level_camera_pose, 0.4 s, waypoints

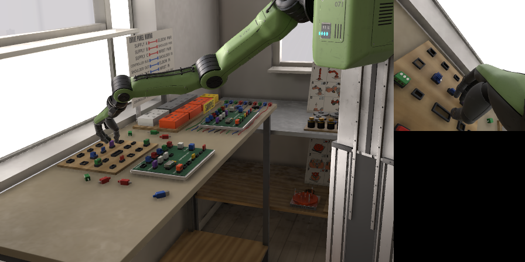R -313 480 1470, 16 95 26, -90 3 43, 20, tips 15 29 124, 23 64 125, 7 64 125, -10 40 66. Base. Camera 545, -1 30 95, 100 4 0
R422620618516595526410503543020t500500500i500500500m500500500r500500500 B500500500

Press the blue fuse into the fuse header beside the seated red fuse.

R412621623509597522409499541020t500499500
